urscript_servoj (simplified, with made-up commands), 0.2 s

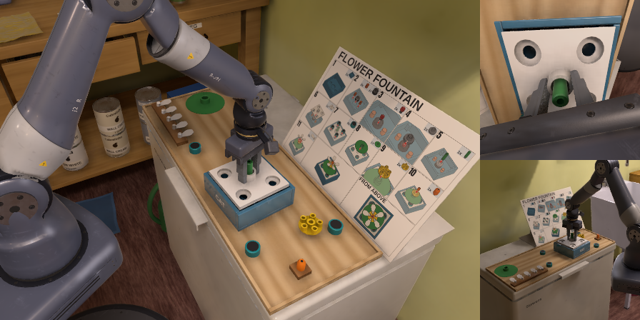R joints 27 44 89 0 48 73, 468 -207 91, -1 0 -100, -99 17 1, 34. Torso joints 508. Base. Camera -121 -560 746, 63 40 -67, 54 -84 0
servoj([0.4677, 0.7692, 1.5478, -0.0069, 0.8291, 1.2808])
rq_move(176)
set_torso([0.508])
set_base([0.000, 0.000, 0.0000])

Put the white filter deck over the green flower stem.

servoj([0.4688, 0.7784, 1.5494, -0.0068, 0.8181, 1.2799])
rq_move(191)
set_base([0.000, 0.000, 0.0001])
